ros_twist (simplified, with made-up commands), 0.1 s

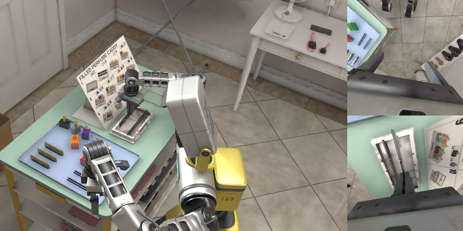R 285 -527 856, -1 -2 -100, 88 -47 -1, 3. L 380 136 1107, 0 0 -100, 0 100 0, 110. Base. Camera 297 901 2207, -11 -72 -69, -99 4 12

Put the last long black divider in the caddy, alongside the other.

right_twist: {linear: {x: -0.004, y: -0.011, z: -0.083}, angular: {x: 0.00, y: 0.00, z: 0.00}}
right_gripper: {position: 0.000}
left_twist: {linear: {x: 0.000, y: 0.000, z: 0.000}, angular: {x: 0.00, y: 0.00, z: 0.00}}
left_gripper: {position: 0.110}
cmd_vel: {linear: {x: 0.000, y: 0.000}, angular: {z: 0.00}}
